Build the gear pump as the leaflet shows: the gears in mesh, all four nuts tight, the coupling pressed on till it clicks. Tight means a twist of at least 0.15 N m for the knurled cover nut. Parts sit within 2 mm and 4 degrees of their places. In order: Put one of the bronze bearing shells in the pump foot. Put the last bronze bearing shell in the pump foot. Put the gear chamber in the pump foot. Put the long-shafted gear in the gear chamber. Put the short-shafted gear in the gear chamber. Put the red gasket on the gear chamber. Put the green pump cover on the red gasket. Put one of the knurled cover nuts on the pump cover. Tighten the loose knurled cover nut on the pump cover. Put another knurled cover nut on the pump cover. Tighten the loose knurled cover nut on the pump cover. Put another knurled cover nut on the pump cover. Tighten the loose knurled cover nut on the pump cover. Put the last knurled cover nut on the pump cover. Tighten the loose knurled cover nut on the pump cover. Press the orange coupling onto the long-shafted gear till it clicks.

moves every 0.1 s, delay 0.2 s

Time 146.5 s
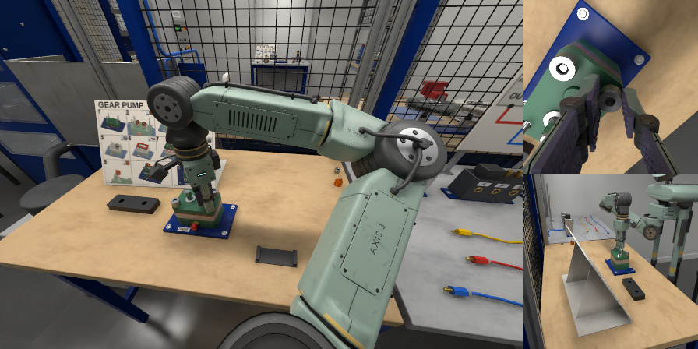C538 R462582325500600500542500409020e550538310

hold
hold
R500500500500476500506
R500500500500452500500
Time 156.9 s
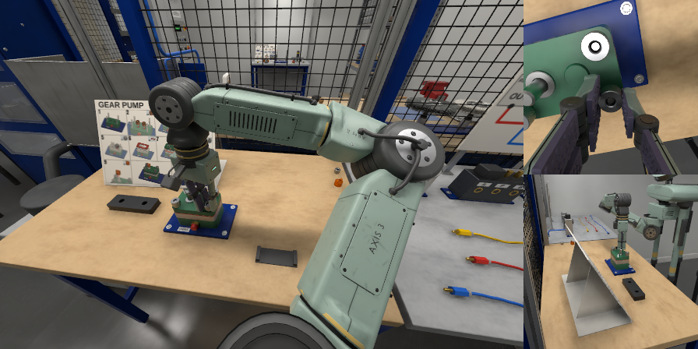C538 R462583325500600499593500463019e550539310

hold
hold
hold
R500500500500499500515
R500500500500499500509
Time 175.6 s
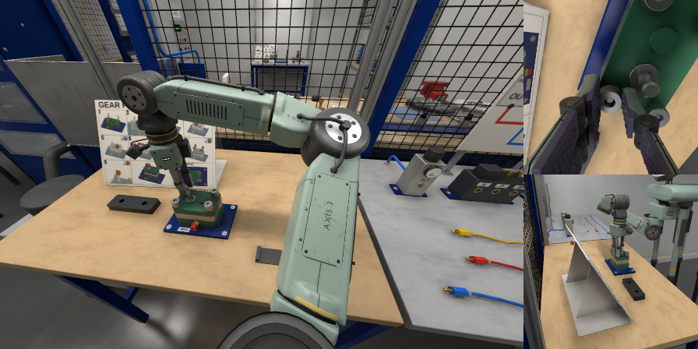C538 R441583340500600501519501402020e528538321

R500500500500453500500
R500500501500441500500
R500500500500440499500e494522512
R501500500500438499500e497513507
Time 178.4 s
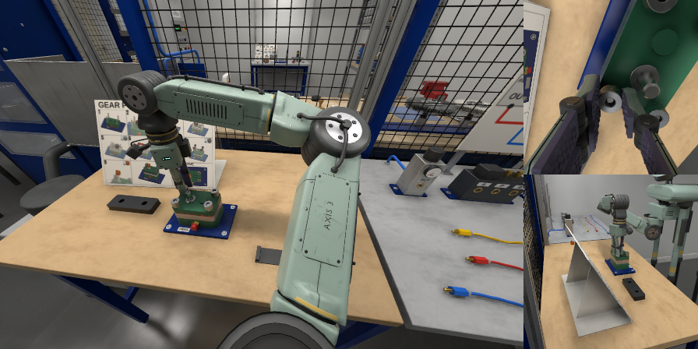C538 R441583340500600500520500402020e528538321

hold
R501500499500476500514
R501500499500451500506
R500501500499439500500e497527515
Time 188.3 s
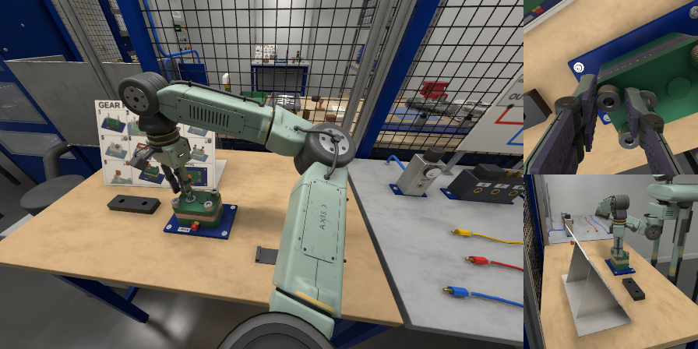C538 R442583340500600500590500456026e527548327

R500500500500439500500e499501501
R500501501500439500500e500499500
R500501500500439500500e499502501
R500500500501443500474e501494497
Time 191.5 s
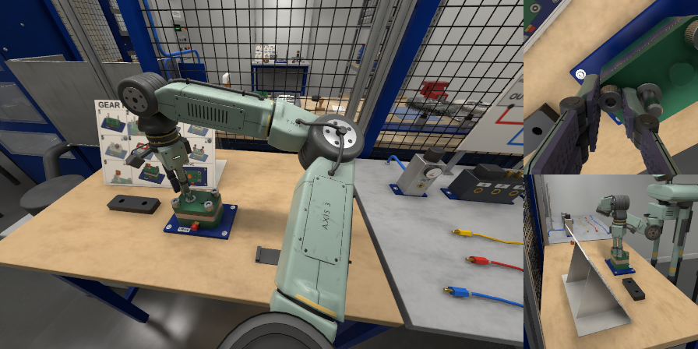C538 R441584340500600501568501427020e528541323

hold
hold
hold
hold
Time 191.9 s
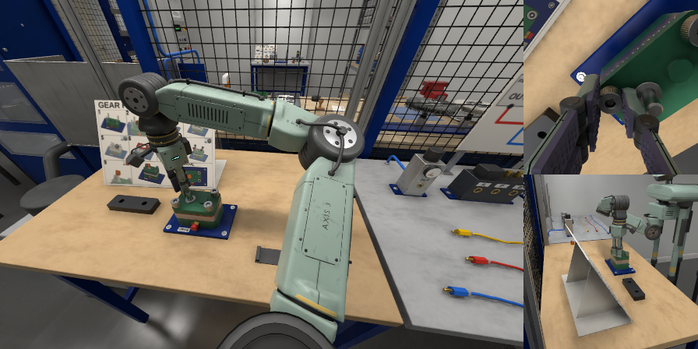C538 R441584340500600501566501425020e528542323

R500500499500499500514
R500500499500499500509
hold
hold
R500495499
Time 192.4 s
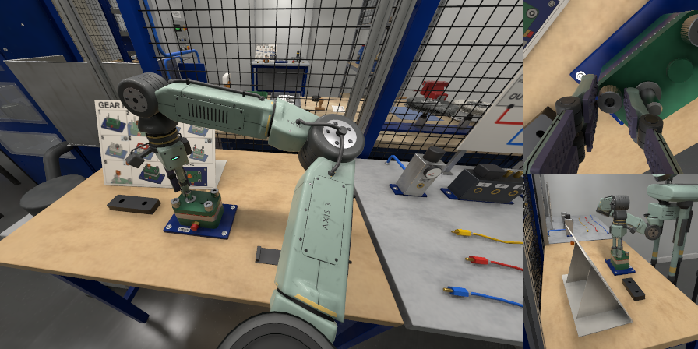C538 R441584340500600501566501425028e528542323

R500483499
R506471501502500500516
R518467505505500501500e515485486
R533475509510500502500
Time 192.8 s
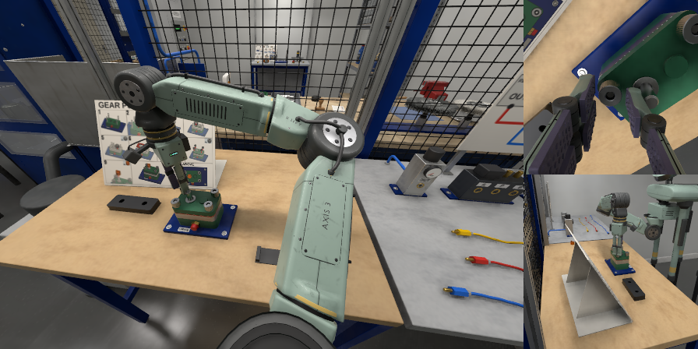C538 R441579340500600501567501425029e528541323

R546492512513500503500
R555505515516500503500
R557511516516500503500
R555510515514500502500e552520468
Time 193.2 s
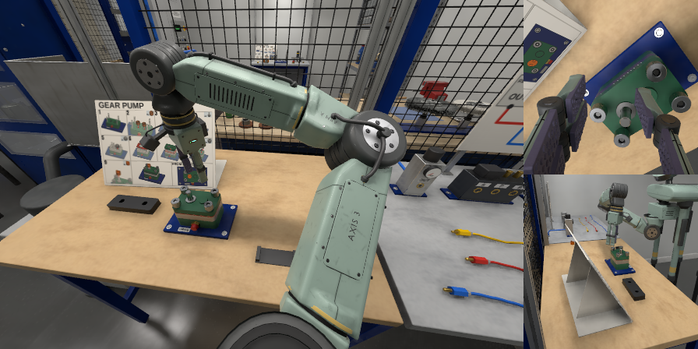C538 R456572344496599516566514427046e539538316

R556511514512500500500
R558511514509501498500
R557511514506501497500
R557511514503501495500e529518470
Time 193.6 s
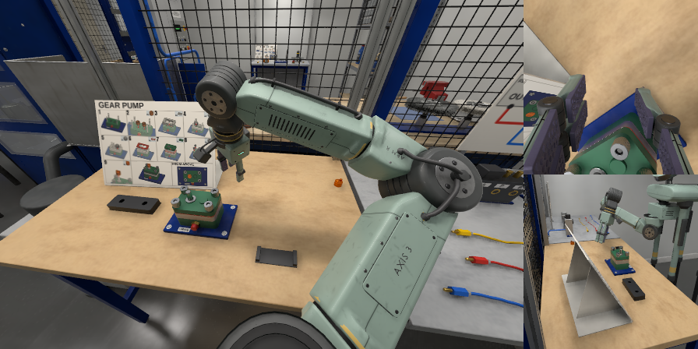C538 R479576350494593535566530431046e562547303

R556511514501501494500e524514471
R556511514501502494500e520513473
R557511514501502494500e518514474
R557511513500501494500e515513476
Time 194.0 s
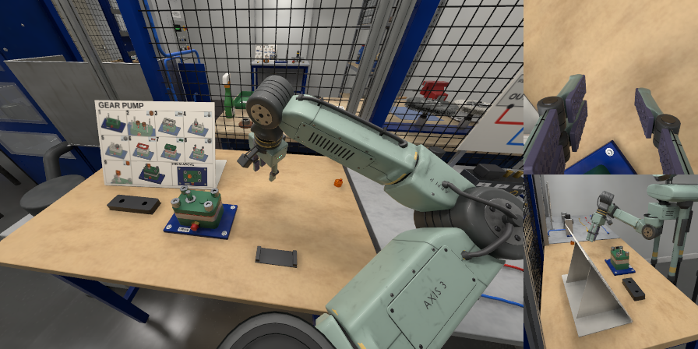C538 R503581356500592539567529432046e575555291

R557511513497501495500e512511479
R557511513494501497500e509510484
R557511513491501499500e506507489
R556512513488500501500e503496490
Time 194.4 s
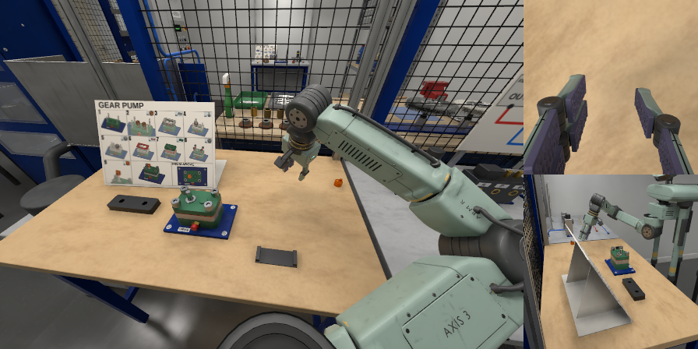C538 R526585362507593537568523430046e582561281

R556512513486500502500e499489496
R556511512484500503500e495486505
R554510511483500504500e491484513
R548511510485501504500e490489517
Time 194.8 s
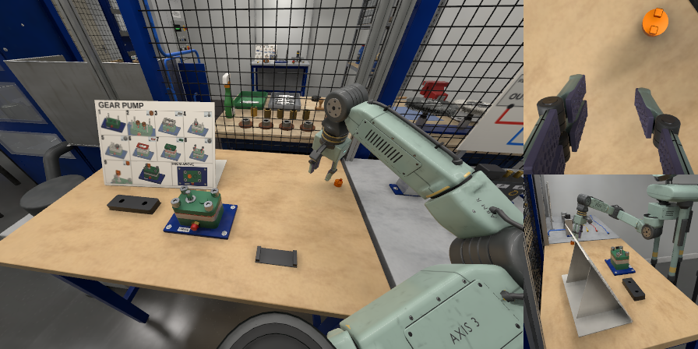C538 R549590367504598520567512427046e583561277

R532513508490501502500e493500514
R519514505494500500500e496504511
R507508502
hold
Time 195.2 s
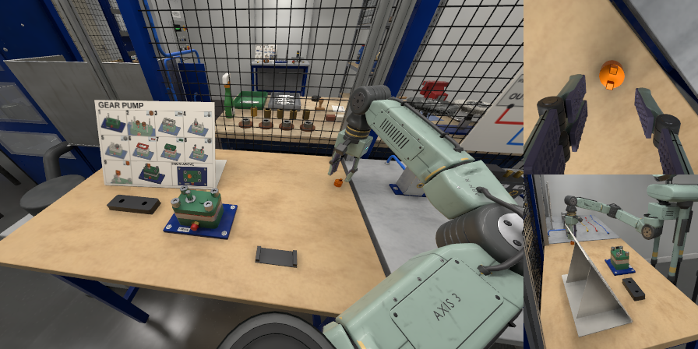C538 R567595370499600501566501425046e580557283

R499500500
hold
hold
R500508502
R501515503500501501500
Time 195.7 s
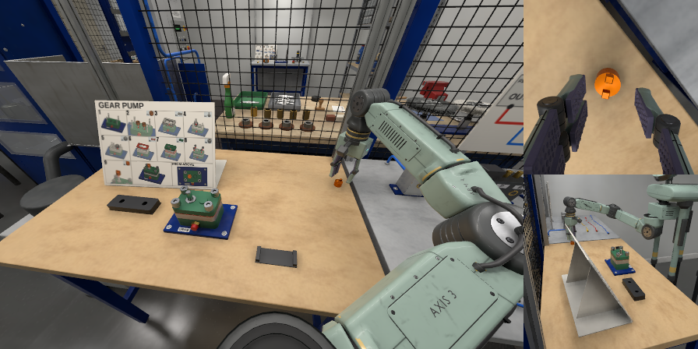C538 R568597371500600500567500425046e579558284

R501520503
R500518501500500500490
R500511500
hold
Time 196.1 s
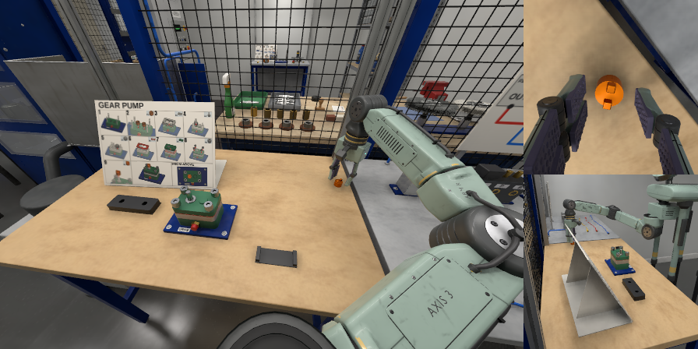C538 R568602372499600500566500425046e580561284

R500500500
R500500500500500500464
R500500500
hold
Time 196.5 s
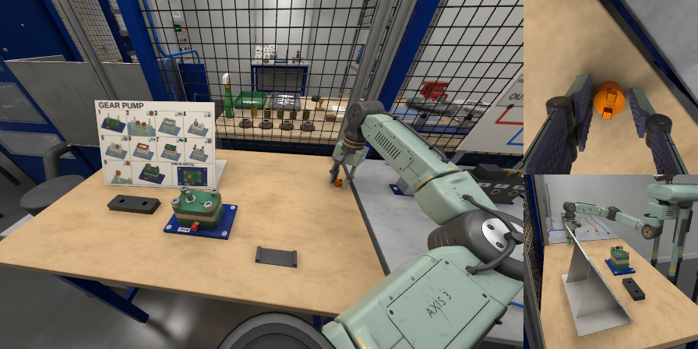C538 R568605372500600500566500425036e580563284

hold
hold
hold
R499498500
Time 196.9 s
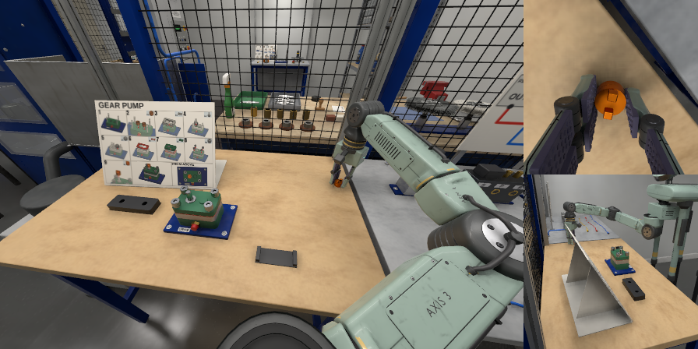C538 R568605372500600500566500425026e580563284

R499486499501500500500
R495474498502497499500e498485497
R478471493507487497500e502485487
R459478489512476494500e507492478
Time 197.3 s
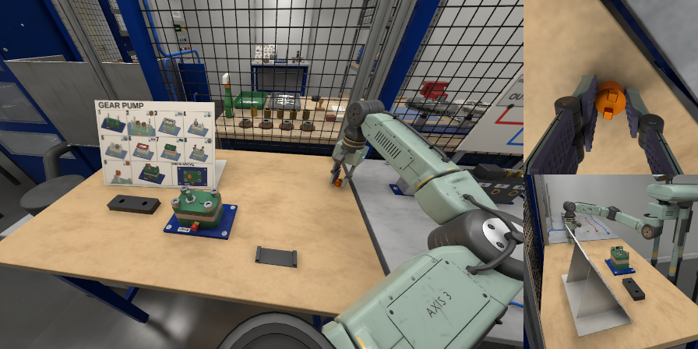C538 R568603371500600500566500425026e580562284

R448484485515469492500e510497473
R445486484515467490500
R443488483514466489500
R444489483511467489500e502499493
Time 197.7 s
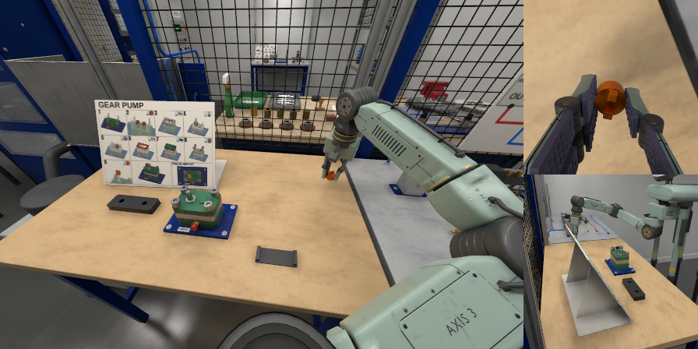C538 R554593368505599516585504447026e582557277

R444489483508467490500e498494500
R443488483505468490500e494491509
R443489483501468491500e491490517
R442489483499467492500e488491523
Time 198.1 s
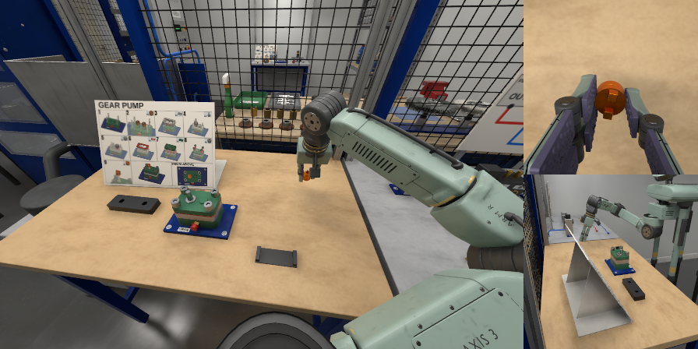C538 R531588360509593536599494492026e583556273

R442489483498467493500e486491526
R443489483498468493500e484491529
R444489482497468493500e480489531
R443488482496467493500e475488534
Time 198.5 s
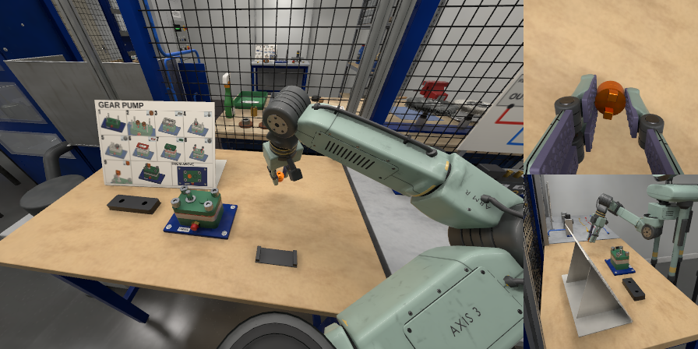C538 R507583353503592539591481537026e578552282

R443489482494467492500e469486538
R443489482492468491500e462484541
R444489482489468491500e454484542
R444489482486467491500e448486542
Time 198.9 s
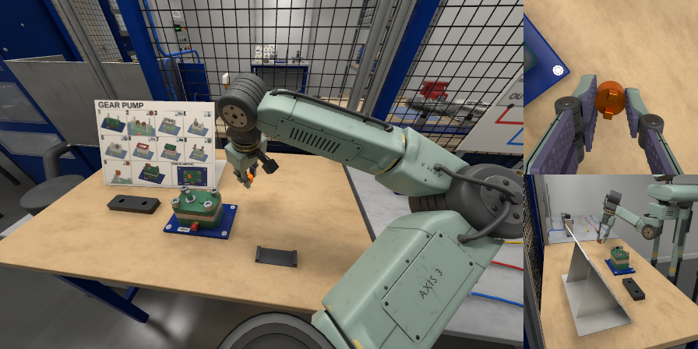C538 R484579346496594534562476575026e568546295

R445489481485467492500e444490540
R447491482485469493500e443495536
R457496485488474496500e452500528
R470501490491482498500e467504519
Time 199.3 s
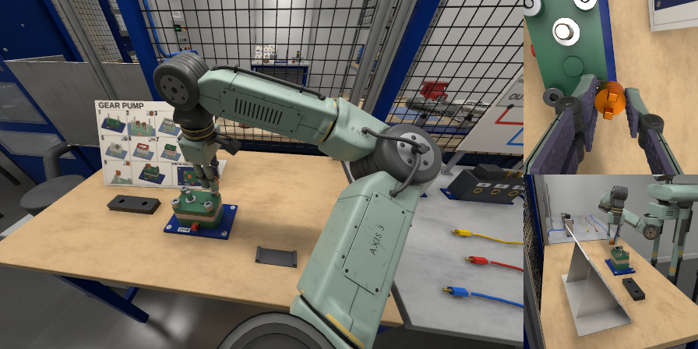C538 R461574338498599514518487597026e547540312

R484502494495490500500e483504510
hold
hold
hold
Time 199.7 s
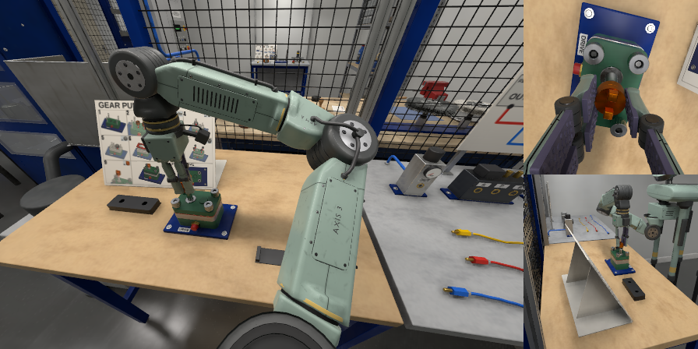C538 R447573333500600500490500599026e532541321

R500501501
R500503501500501500500
R500504501500502500500
R501504501500503500500
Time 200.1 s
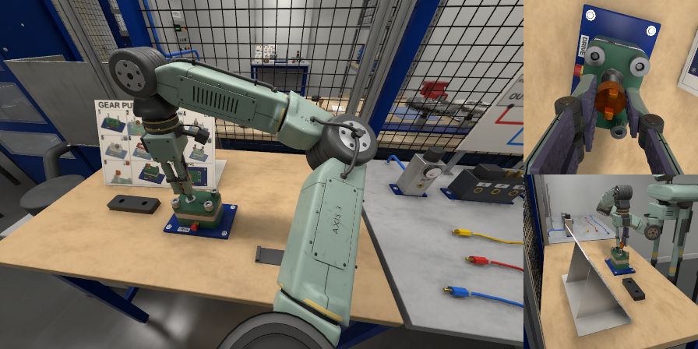C538 R447573333500600500490500599026e532541321

R501504501
R500505501
R500505501
R500505500
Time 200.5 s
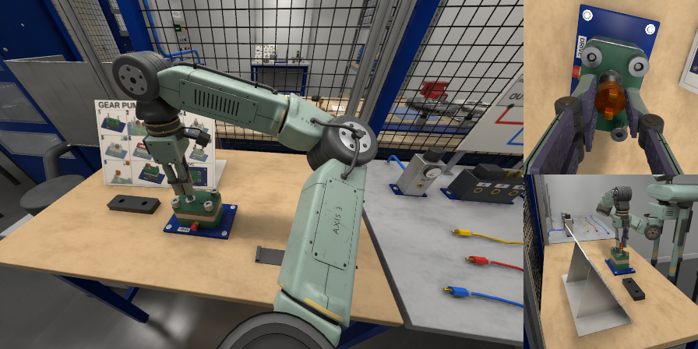C538 R448575333500600500493500600026e533542321

R500505500
R500506500
R501507501
R501508501500500499500
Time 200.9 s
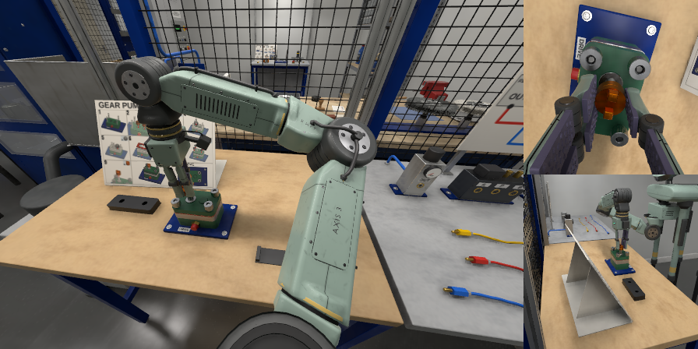C538 R447577334499600500493500600026e533543322

R501509501
R501510501
R501510501
R501511501
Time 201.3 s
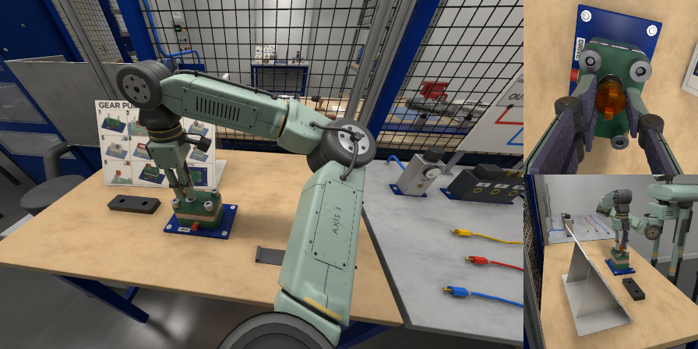C538 R447578334500600500493500600026e533543322

R500501501500500500500
hold
hold
hold
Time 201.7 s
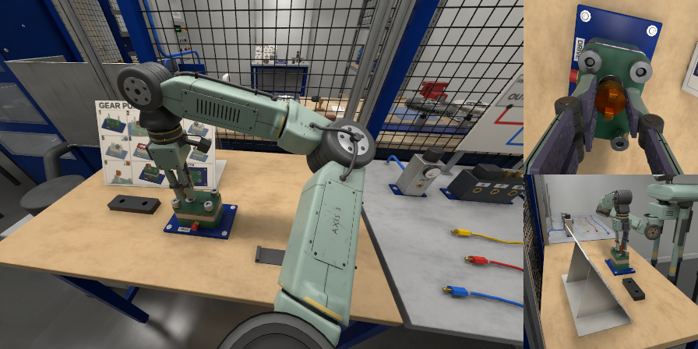C538 R447578334500600500493500600026e533544322

hold
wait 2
R501502500
hold
hold
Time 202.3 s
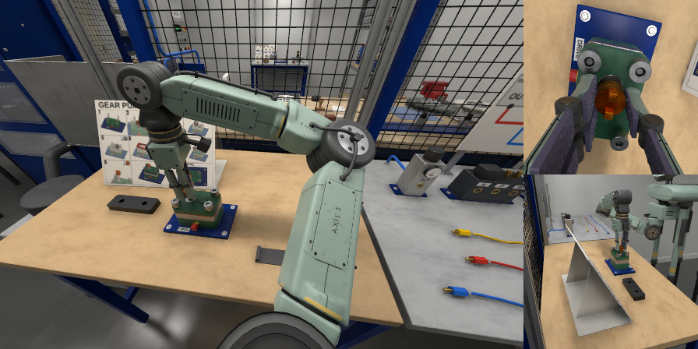C538 R447578334500600500493500600026e533544322

R500502501500500499515
R500502501500500499514
hold
hold
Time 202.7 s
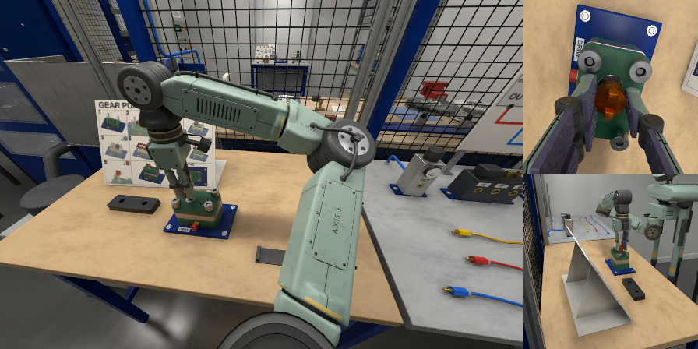C538 R447578334500600500493500600026e533544322

hold
hold
R500498500
R500490499
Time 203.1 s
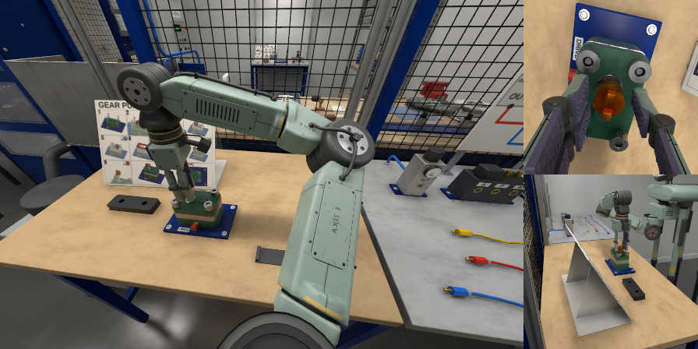C538 R447579334500600500493500600040e533544322

R501481499500500501540
R503471495504500503540
R506466491509500505540e512484486
R510466483515500508540e524484479
